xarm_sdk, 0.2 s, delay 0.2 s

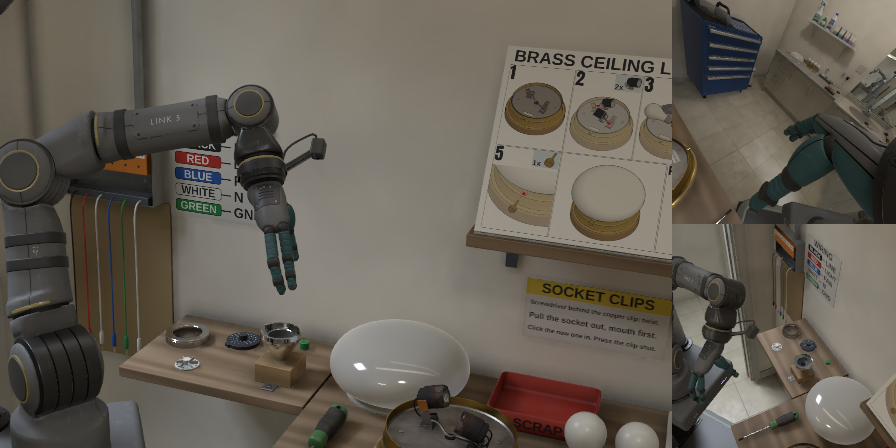R 360 -66 346, 26 -6 -96, -30 -95 -2, 81, tips 13 -10 103, 18 89 104, 3 90 105. Base. Camera 89 -1191 800, 27 91 -32, 96 -27 3
arm.set_servo_cartesian([360.0, -66.4, 346.0, -178.6, -15.4, -18.1])
arm.set_gripper_position(850)
arm.move_thumb(12.6, -10.3, 103.3)
arm.move_index(17.8, 89.0, 104.3)
arm.move_middle(3.4, 89.6, 105.3)
base.move(0.0, 0.0, 0.0)

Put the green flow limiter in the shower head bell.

arm.set_servo_cartesian([360.4, -66.7, 345.8, -178.6, -15.3, -18.1])
arm.set_gripper_position(821)
arm.move_index(14.8, 89.0, 104.3)
arm.move_middle(3.4, 63.6, 100.3)
base.move(0.1, -0.1, 0.0)
